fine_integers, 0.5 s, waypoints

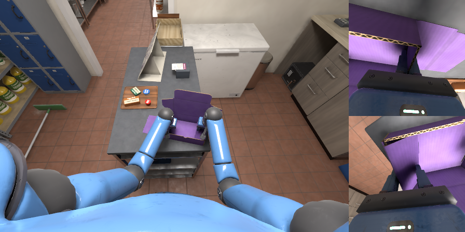R 531 -121 59, 18 6 -98, 11 99 8, 46. L 551 82 21, 26 -3 -97, 10 99 0, 7. Base. Camera 96 7 837, 55 6 -83, 10 -99 0
53053,-12098,5873,1775,29524,1072,4552,55119,8210,2137,1497,28747,-239,660,0,0,0

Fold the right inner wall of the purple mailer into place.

54102,-13070,3604,1508,28116,-243,3731,55155,8322,1165,1510,28799,-256,78,1,-2,-1
